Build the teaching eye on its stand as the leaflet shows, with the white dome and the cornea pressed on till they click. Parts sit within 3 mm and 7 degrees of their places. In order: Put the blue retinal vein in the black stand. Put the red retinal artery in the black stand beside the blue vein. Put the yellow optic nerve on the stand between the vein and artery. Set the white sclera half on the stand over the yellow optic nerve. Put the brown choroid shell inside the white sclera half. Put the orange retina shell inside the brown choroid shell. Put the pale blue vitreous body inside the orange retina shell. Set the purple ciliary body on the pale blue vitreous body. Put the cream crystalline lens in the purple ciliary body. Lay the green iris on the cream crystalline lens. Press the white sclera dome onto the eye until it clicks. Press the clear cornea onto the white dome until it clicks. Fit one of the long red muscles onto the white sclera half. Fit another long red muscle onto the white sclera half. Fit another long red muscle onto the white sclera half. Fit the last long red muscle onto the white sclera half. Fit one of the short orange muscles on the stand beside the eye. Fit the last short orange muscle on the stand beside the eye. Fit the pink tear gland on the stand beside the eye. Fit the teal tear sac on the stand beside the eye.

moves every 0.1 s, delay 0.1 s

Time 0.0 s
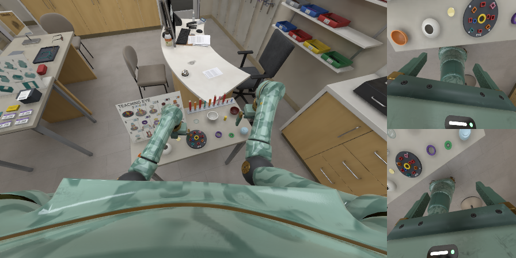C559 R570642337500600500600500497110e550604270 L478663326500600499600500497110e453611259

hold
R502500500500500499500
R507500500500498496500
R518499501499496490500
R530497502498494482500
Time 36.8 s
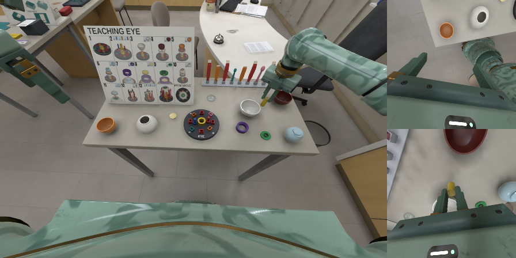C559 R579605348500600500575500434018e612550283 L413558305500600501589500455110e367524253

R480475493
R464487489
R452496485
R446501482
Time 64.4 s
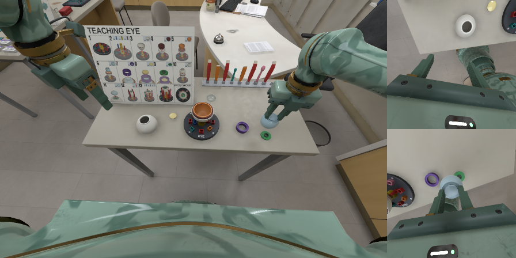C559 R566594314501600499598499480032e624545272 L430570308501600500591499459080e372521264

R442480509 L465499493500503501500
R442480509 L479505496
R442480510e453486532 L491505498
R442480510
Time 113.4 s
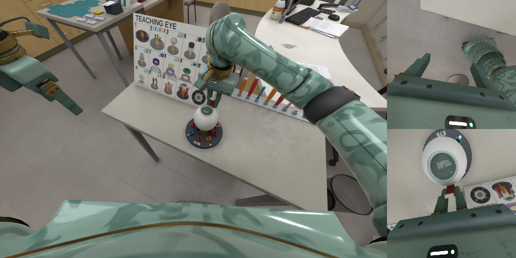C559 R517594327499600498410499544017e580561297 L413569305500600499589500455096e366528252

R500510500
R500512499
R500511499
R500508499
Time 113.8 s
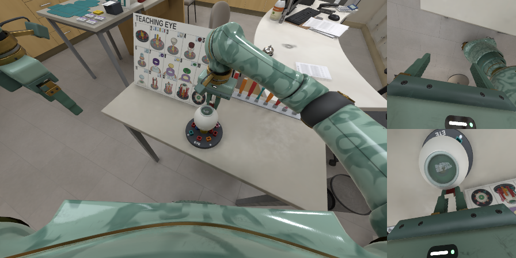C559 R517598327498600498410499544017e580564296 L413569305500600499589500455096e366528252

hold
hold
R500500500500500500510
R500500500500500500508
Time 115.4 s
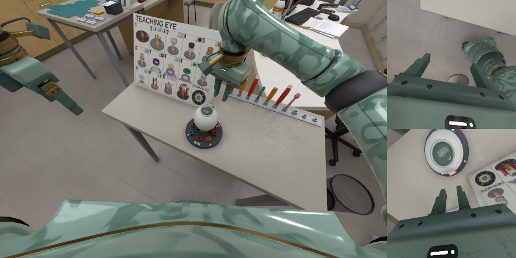C559 R525586329498600499429499570025e587551298 L413570305500600499589500455096e366528252

R539498509500546500500
R540498509500546500500
R540498509500545500504
R540498509500545500500
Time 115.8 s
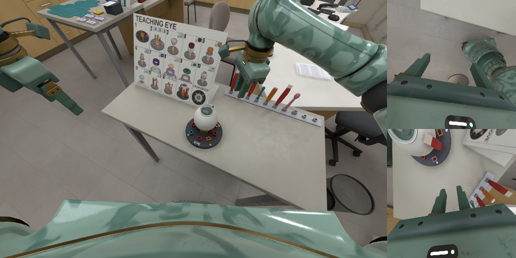C559 R542585333498600500490499599027e600547293 L413570305500600499589500455096e366528252

R539498509499546500500
R539498509499546500500e518492488
R539499509500546499500
R540499509500546499500
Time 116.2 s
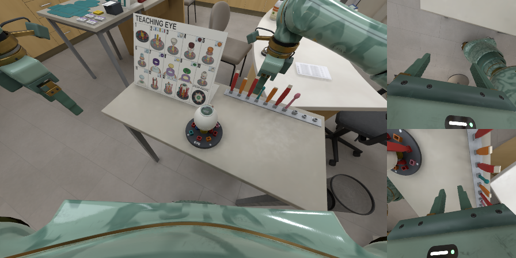C559 R559584337499600501556500583029e609541287 L413570305500600499589500455096e366528252

R540498509499546500500
R539498509499546500500
R539498509500545500500
R539498509500545500500
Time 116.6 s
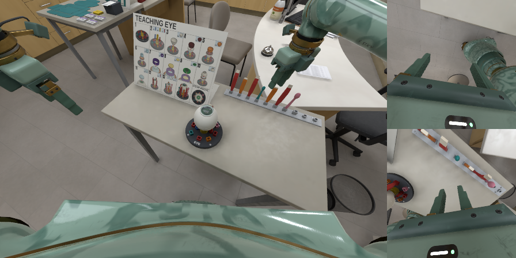C559 R576584342500600500596500527029e615537282 L413569305500600499589500455096e366528252

R539498509500544500500
R533500507500538500500
R525502505500530500500
R515507503500518500500
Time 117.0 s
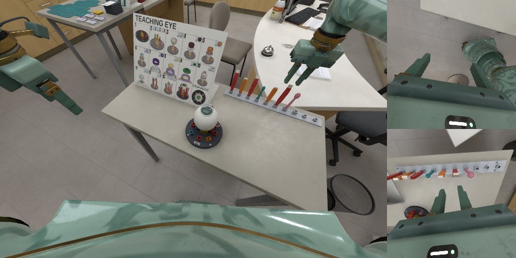C559 R592584346499600500594500467029e618534278 L413569305500600499589500455096e366528252

R506510501500507499500
R501508500500502499500
hold
hold
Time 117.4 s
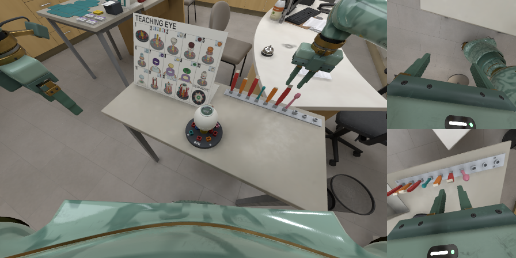C559 R594587346500600499590500456029e619535278 L413569305500600499589500455096e366528252

hold
R501506500
R501515501501500501500
R501525501
R501531500
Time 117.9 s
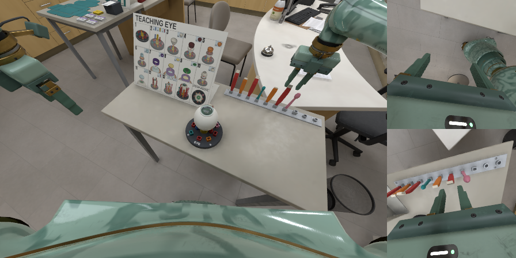C559 R595590347500600500590500456029e619537278 L413569305500600499589500455096e366528252

R500527500
R500519500
R500509499
R500502499500500499471
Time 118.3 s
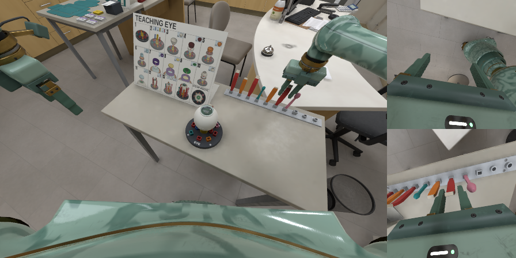C559 R595601347499600500590501456029e619542278 L413569305500600499589500455096e366528252

hold
hold
hold
R500498500
R500491500
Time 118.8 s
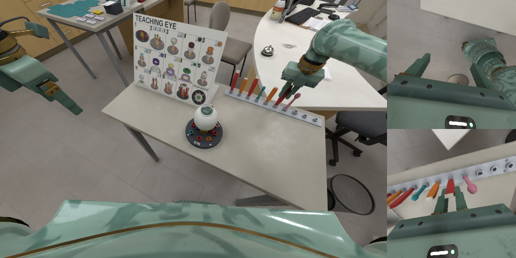C559 R595602347500600500590500456017e619543278 L413569305500600499589500455096e366528252

R499482499500499500500
R497475498501497500500
R491473495501493501500
R478477487500482501500
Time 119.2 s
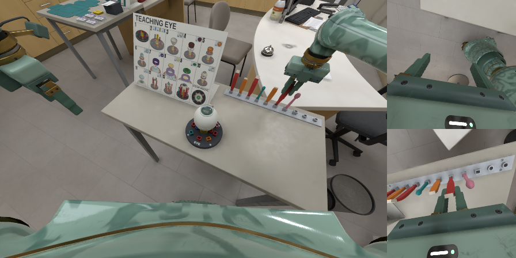C559 R594596347500600501591500458017e619540278 L413569305500600499589500455096e366528252

R464484480500470500500
R454492474500462499500
R448497471500457500500
R445500469499455500500
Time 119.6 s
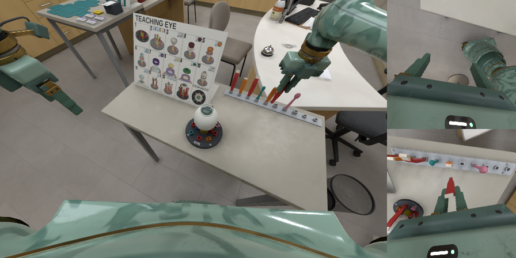C559 R580589339500600501600500496017e620538277 L413569305500600499589500455096e366528252

R445501469499454500500
R445501470500456500500
R446502470500460501500
R449503471499466501500
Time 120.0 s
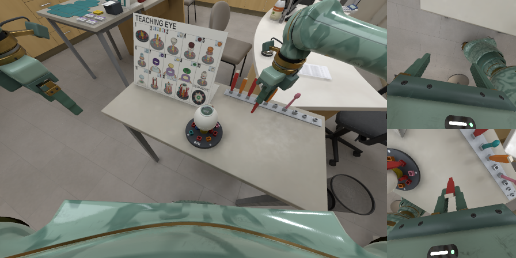C559 R557589326499600501581500559017e616539281 L413569305500600499589500455096e366528252

R451505472499472501500
R454507473500480500500e474509519
R458508475500487500500
R466507481500493501500
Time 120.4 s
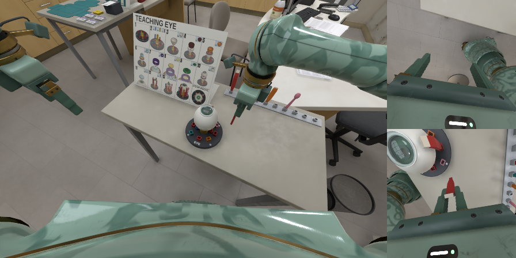C559 R536591313499600500549500587017e605542289 L413569305500600499589500455096e366528252

R476506486
R488504492
hold
hold
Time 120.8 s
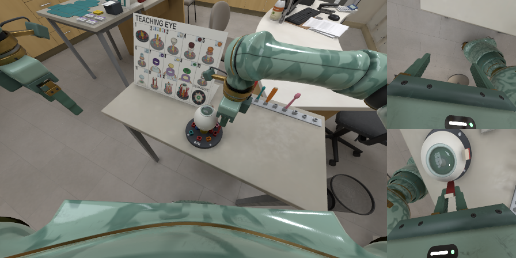C559 R525594307498600500543500590017e598544294 L413569305500600499589500455096e366528252

R500499500
hold
R497500502
R494502504500500499500
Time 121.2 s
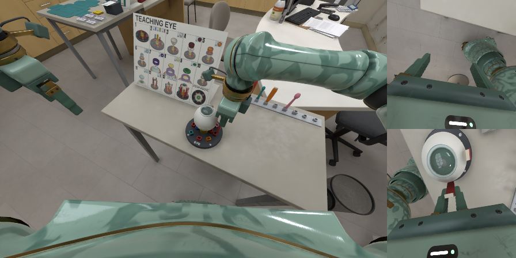C559 R525594307498600500543501590017e598544294 L413569305500600499589500455096e366528252

R495504503
R498506501
R500509499
R501512499
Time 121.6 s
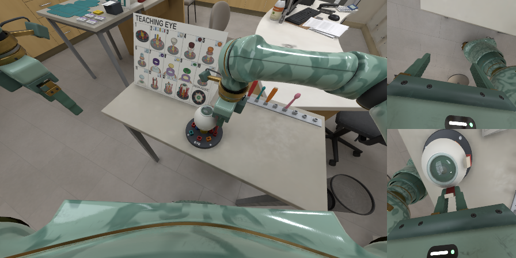C559 R523596308499600500543500590017e596545295 L413569305500600499589500455096e366528252

R500512500
R500510500
hold
R500501499
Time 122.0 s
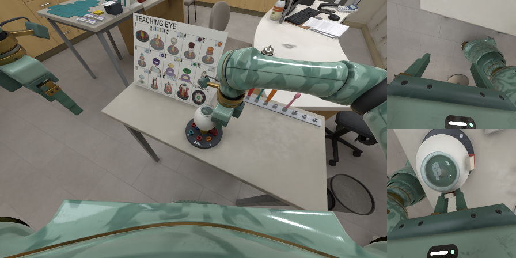C559 R523600308499600500543500590017e596548295 L413569305500600499589500455096e366528252

hold
R500501500
R500501500500500500510
R500501500500500500508
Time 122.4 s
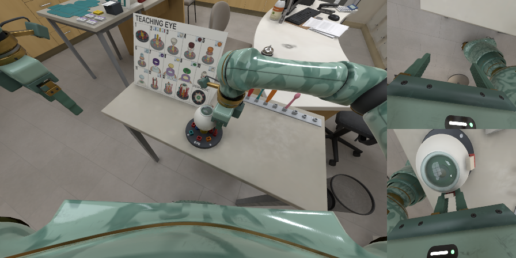C559 R523601308499600500543500590017e596548295 L413569305500600499589500455096e366528252

hold
hold
R500497499
R500489499
